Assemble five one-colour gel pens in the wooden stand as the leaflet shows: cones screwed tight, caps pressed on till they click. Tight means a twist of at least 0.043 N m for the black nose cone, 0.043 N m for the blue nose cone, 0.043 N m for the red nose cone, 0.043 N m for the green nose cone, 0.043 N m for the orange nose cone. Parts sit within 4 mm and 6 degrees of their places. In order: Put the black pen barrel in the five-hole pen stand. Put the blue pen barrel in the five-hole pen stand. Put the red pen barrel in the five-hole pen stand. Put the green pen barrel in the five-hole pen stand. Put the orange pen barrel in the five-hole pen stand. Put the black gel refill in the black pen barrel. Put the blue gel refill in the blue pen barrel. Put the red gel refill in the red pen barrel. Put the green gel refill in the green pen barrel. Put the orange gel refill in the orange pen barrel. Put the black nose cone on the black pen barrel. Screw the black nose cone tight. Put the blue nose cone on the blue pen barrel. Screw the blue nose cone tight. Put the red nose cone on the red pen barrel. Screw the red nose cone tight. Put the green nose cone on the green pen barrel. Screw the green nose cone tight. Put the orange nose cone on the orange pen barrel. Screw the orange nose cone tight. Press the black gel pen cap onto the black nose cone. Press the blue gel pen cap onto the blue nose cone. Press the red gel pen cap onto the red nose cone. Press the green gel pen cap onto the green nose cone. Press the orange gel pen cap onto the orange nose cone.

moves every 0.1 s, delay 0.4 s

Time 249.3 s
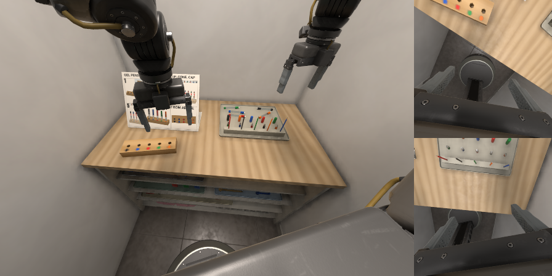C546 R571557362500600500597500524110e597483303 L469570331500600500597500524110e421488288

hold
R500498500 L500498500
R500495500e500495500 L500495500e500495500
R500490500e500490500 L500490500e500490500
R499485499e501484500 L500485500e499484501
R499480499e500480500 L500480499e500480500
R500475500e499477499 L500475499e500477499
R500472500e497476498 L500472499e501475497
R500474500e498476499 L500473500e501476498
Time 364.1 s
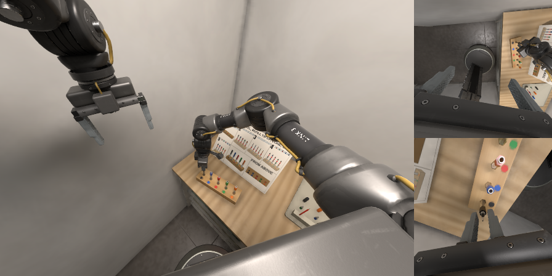C546 R493669357500600500493500400020e543567346 L445565317504600492588500547110e397487278

R540490482500513500500
R548495478499514500500
R552498475499515500500
R551499475499515500500e551499496
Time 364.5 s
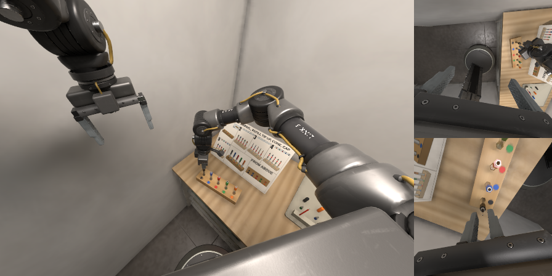C546 R496661355500600501488501401020e550562347 L445565317504600492588500547110e397487278

R551499474500515500500e551499493
R551500474500515500500e550500490
R551500474499515500500e549501487
R552501473499515500504e550501484
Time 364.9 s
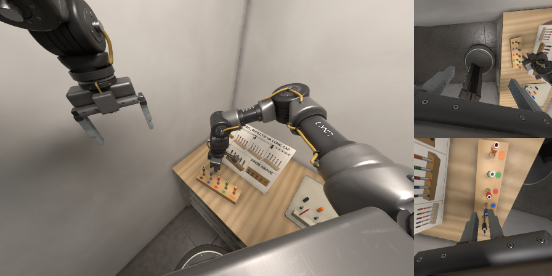C546 R512659348500600501472500404020e565561347 L445565317504600492588500547110e396487278

R552500474500515500500
R551500473500515499500
R550500472499515499497
R549500472499515500500
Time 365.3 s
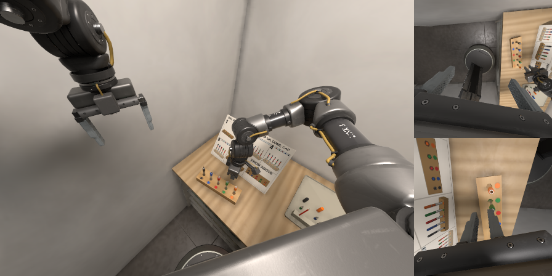C546 R536659336499600500449500414020e592562342 L445566317504600492588500547110e396487278

R550499472500515500500
R550499472500515500500
R550499472500515500500
R549499471500515500500
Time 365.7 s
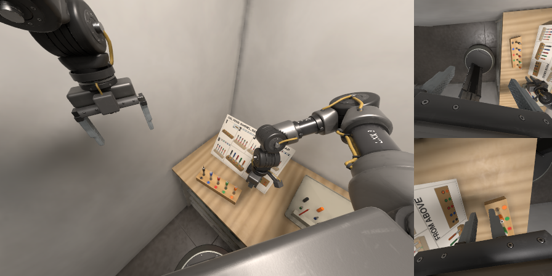C546 R553659326500600500434500425024e607562335 L445566317504600492588500547110e396487278

R549499470500515499500
R548499470500515499505
R548499470500515500500
R549499468499515500500
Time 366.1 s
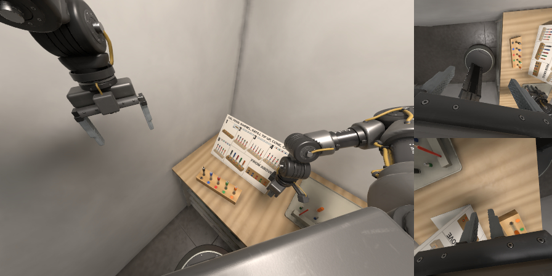C546 R576659314499600501418500443021e634562311 L445566317504600492588500547110e396487278

R547498469500515500500e524492419
R547498469500515500500e517495416
R546498468500515500500
R546498466500514500503
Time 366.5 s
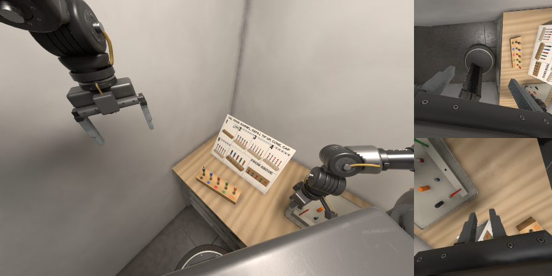C546 R594659303500600501409500459026e646560290 L445566317504600492588500547110e396487278

R546499467500514499500
R547499467500514499500e491491436
R546499466500514500495e489493442
R546499466500514500500e486495447
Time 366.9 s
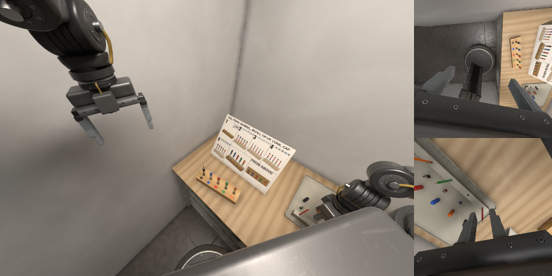C546 R613658290500600500402500479026e653557256 L445565317504600492588500547110e396487278

R546500465500514500500
R545501465500514499500
R545503464500514499500
R542505465500514500500e489499476
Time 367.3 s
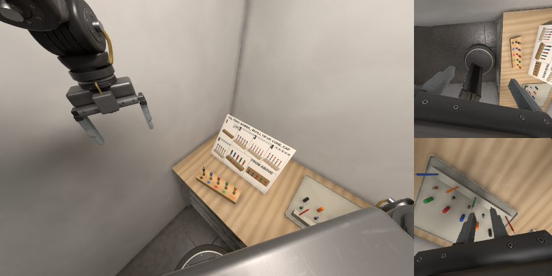C546 R634657275500600500400500501027e649552224 L445565317504600492588500547110e396486278

R534508472500513500500e492505483
R525511480500510499500
R512508490500506499500
R504503496
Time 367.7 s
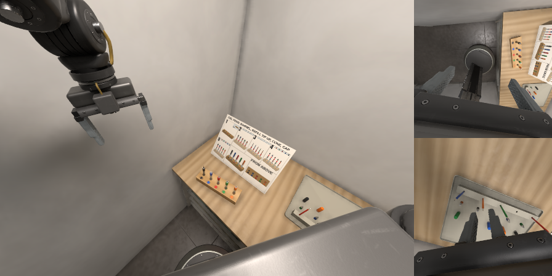C546 R650658262500600500402500518023e645551214 L445565317504600492588500547110e396487278

R500500500
hold
hold
hold
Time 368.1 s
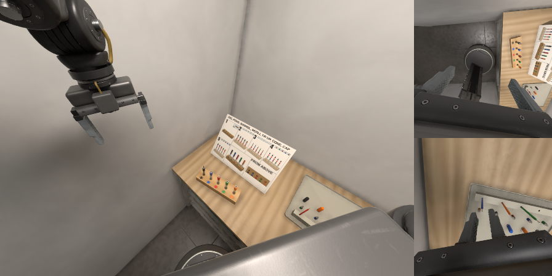C546 R661661253500600501406500533023e642552209 L445565317504600492588500547110e396486278

R501513501
R502524502
R501524502
R501516502
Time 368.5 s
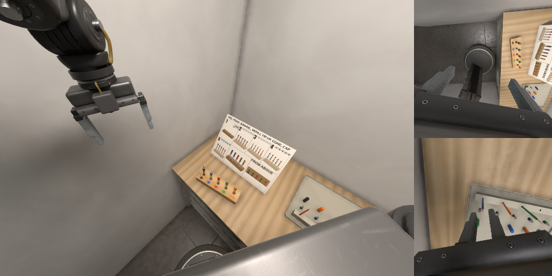C546 R661661253500600501406500533023e643552209 L445565317504600492588500547110e397486278

R500508500
hold
hold
R500499500500500500477
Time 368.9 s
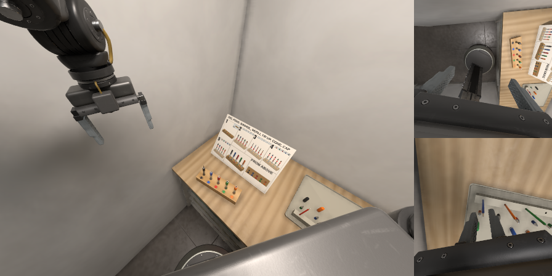C546 R661668254500600501406500533023e644557211 L445565317504600492588500547110e396486278

R500500500
hold
hold
hold
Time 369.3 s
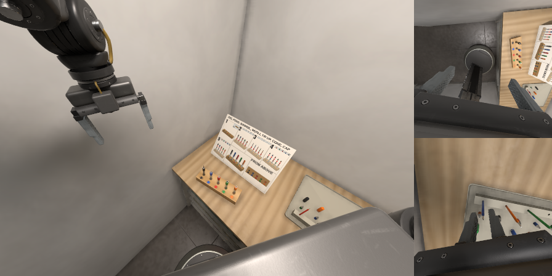C546 R662670254500600501406500533023e644559212 L445565317504600492588500547110e397486278

hold
R500492500
R500485500e499491497
R500480500e498487495
R499480501e499488497 Le500500501
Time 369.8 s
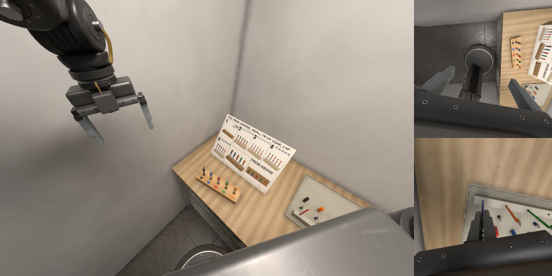C546 R662670254500600500406500533004e644559212 L445565317504600492588500547110e397486278

R493480513500499500500e502489505 Le500500500
R486482527500498500500e506493515
R478487541500497500500e511498525
R473492547e513502532
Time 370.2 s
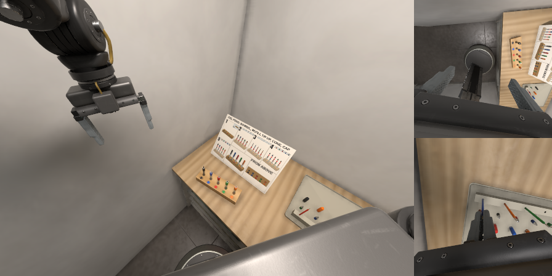C546 R661665254500600501406500533004e643554210 L445565317504600492588500547110e396487278

R469494550500498500500e515505540
R466496550500497500500e514506545
R464497548500497501500e513506547
R462497547500497501500e511506551
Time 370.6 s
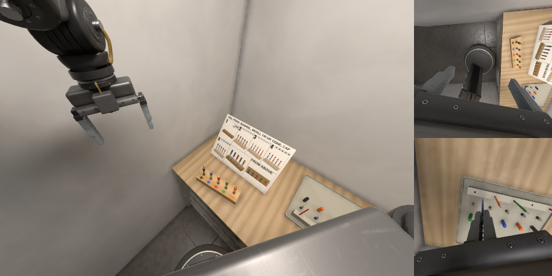C546 R655658266501600501405500530004e647552219 L445565317504600492588500547110e396486278

R460498546500497500500e509506554
R459499544500497500500e505507557
R457499543
R456498541500498500500
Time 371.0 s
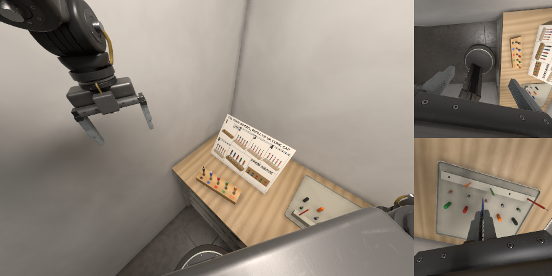C546 R643657283500600500404500527004e651554232 L445565317504600492588500547110e396487278

R454498538500497500500
R452498536500497500500
R451498534501497501500
R450498533501497501500
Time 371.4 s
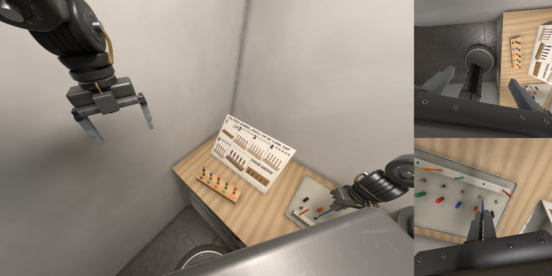C546 R625656303500600500403500524004e653557262 L445565317504600492588500547110e396487278

R449497531
R447496529500498500500e466498565
R447495526500497500500e463496560
R446494525500497500500e458499556
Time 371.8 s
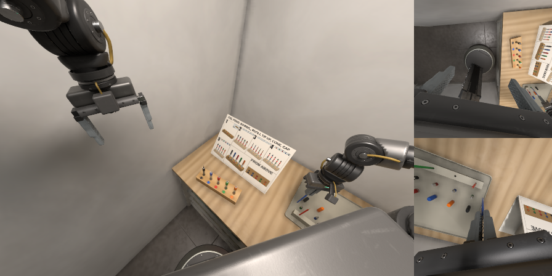C546 R605655318500600501402500520004e647558288 L445565317504600492588500547110e396487278

R445494523500498500500e456499552
R444493521500498500500
R444491519501498500500
R444491517501498500500
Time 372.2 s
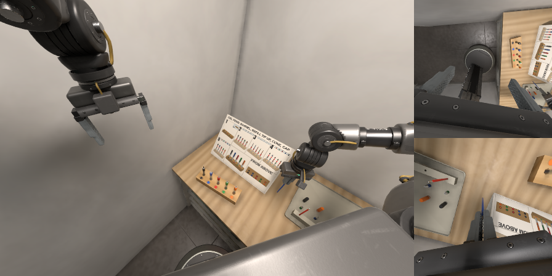C546 R584654330500600501401500516004e632557313 L445565317504600492588500547110e396487278

R443490516500498500500
R442489515500498500500e445491532
R443488512500498500500e442482528 Le501500500
R442486511501498501500e442482522
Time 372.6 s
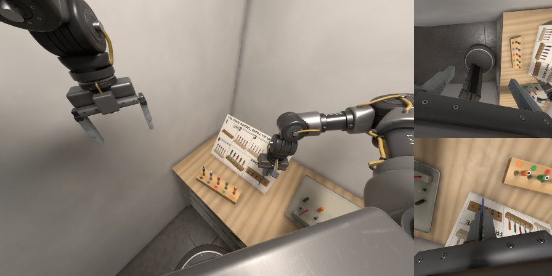C546 R561651338500600502401500513004e613556331 L445565317504600492588500547110e396487278

R442486510501498500500e443485518 Le500500500
R442486508500498500500
R442485507500498500500
R445489505e445488506
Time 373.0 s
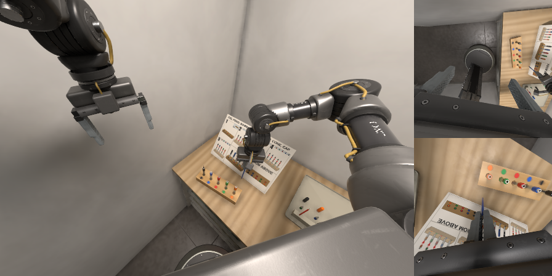C546 R541647343500600502401500511004e595553341 L445565317504600492588500547110e396486278

R454493504501499501500e452486502
R467500502e465491500
R483502501500499501500e483500500
Re495502500
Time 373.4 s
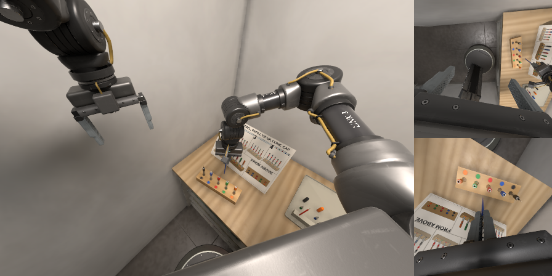C546 R517642347501600502400501508004e572548347 L445565317504600492588500547110e397487278

R501500500
hold
R500500500
R499502502
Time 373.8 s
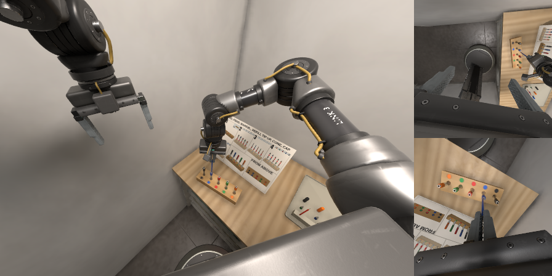C546 R503640349500600502400500507004e558545348 L445565317504600492588500547110e397487278

R500506505500500499500
R501507505
R501506503
R500504501
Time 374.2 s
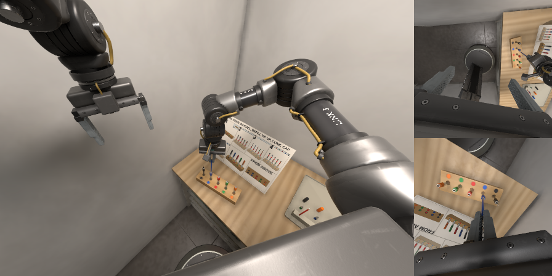C546 R503641348500600502400499507004e557545348 L445565317504600492588500547110e396487278

R500504500
R500503500
hold
hold
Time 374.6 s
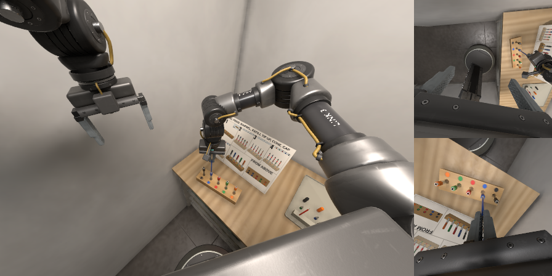C546 R503643350501600502400500507004e557547348 L445565317504600492588500547110e396487278

hold
R501514500
R500528500
R500539499
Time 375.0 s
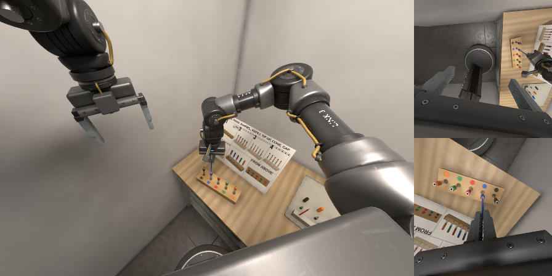C546 R503644350501600502400500507004e557547348 L445565317504600492588500547110e397487278

R499540500
R500539500e493526499
R500535500e495524498
R500525500e497518498
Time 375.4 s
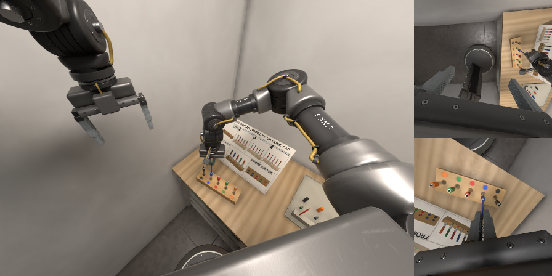C546 R503651350501600502400501507004e556552348 L445565317504600492588500547110e396487278

R500514499e497508499
R500506499e498502500
R500501500e500501500
hold
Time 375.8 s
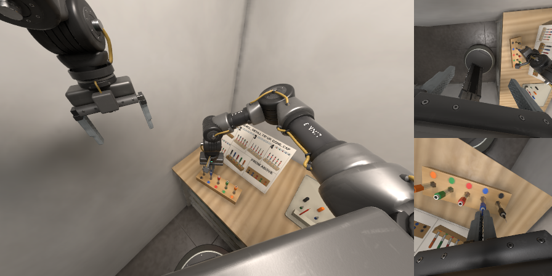C546 R503666350501600502400501507004e553562347 L445565317504600492588500547110e397487277

hold
hold
R501500500500500500516
hold
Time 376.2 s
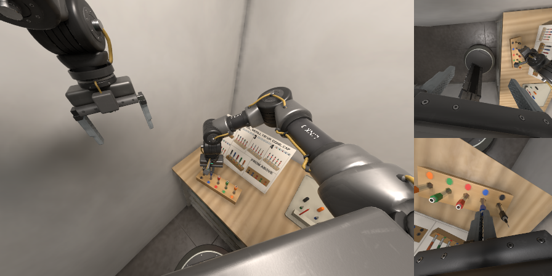C546 R503669350501600502400500507004e553565347 L445565317504600492588500547110e397486278

hold
hold
hold
hold
hold
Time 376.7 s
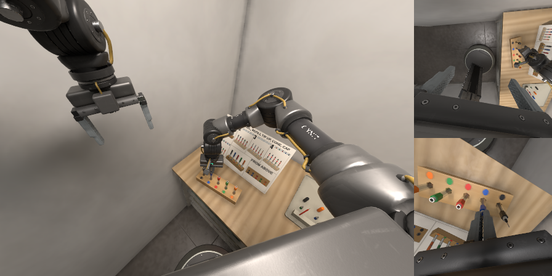C546 R503669350500600502400500507006e553565347 L445565317504600492588500547110e397486278

hold
R499487499
R501475498
R512469495
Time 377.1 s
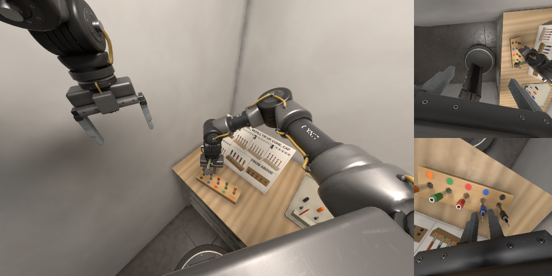C546 R503669350501600502400500507020e553565347 L445565317504600492588500547110e397486278

R525473489
R540479483
R549486480499500500504
R554492477e551491495
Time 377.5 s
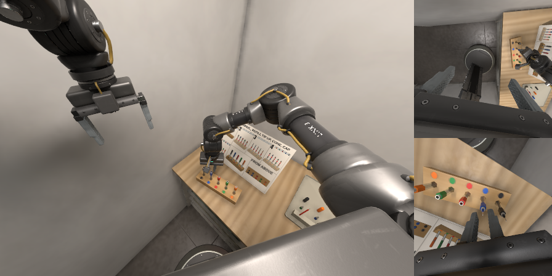C546 R505661349500600502400500507020e556559348 L445565317504600492588500547110e397486278

R554495477e550493491
R554497476e551496488
R554498476e553498484
R553498477
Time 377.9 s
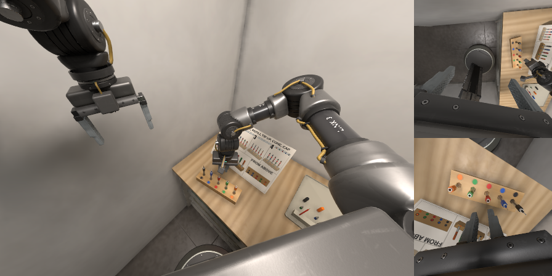C546 R522654342500600502400500507021e574554347 L445565317504600492588500547110e396486278

R554499476
R554500476
R553501476499500500500
R553501476e560509456
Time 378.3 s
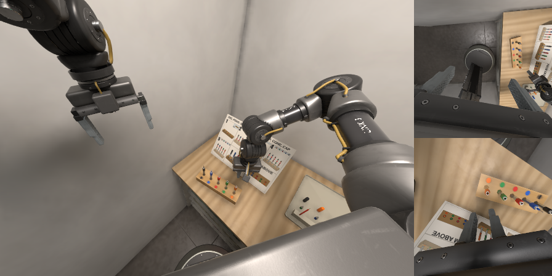C546 R542653333500600502400500507024e590553343 L445565317504600492588500547110e397486278

R554501475
R554501476
R554501476
R553503476
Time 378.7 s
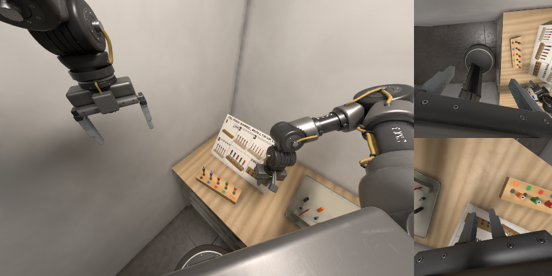C546 R566653322500600501400500507024e620555326 L445565317504600492588500547110e396486278

R553504475
R552507476499500500500
R550509477
R541514482
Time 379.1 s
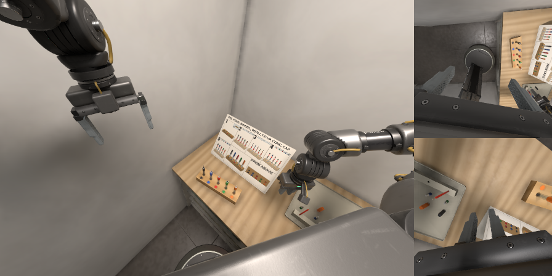C546 R588654313500600501400500507024e641557300 L445565317504600492588500547110e396486278

R528517488
R513513495
R504505499
hold
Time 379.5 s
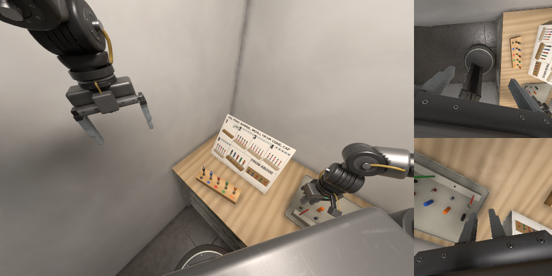C546 R608658304499600500400499507024e651558273 L445565317504600492588500547110e396486278

hold
hold
hold
R500512500e498498511
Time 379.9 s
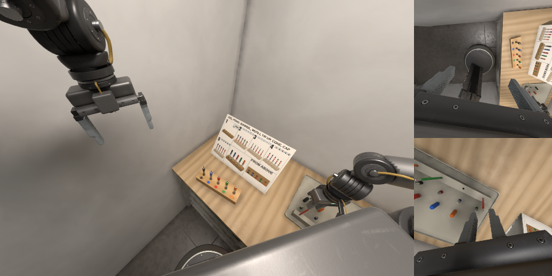C546 R611661302500600500400500507024e652558270 L445565317504600492588500547110e397486277

R500524501e496499521
R500525501
R500517501
R500508500
